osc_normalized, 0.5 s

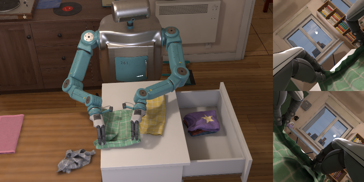R 754 -163 242, 63 9 -77, 76 11 64, 0, tips 15 40 125, 22 51 126, 4 48 126. L 754 -7 263, 64 -9 -76, -76 11 -64, 0, tips 14 -38 126, 22 -50 125, 4 -49 125. Base. Camera 1986 -29 1600, -76 2 -65, 5 100 -2

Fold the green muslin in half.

[0.020, 0.028, 0.146, 0.000, 0.000, 0.000, 0.99, 0.000, 0.000, 0.000, 0.000, 0.000, 0.000, 0.000, 0.000, 0.000, 0.028, 0.000, 0.075, 0.000, 0.000, 0.000, 1.00, 0.000, 0.000, 0.000, 0.000, 0.000, 0.000, 0.000, 0.000, 0.000, 0.000, 0.000, 0.000]
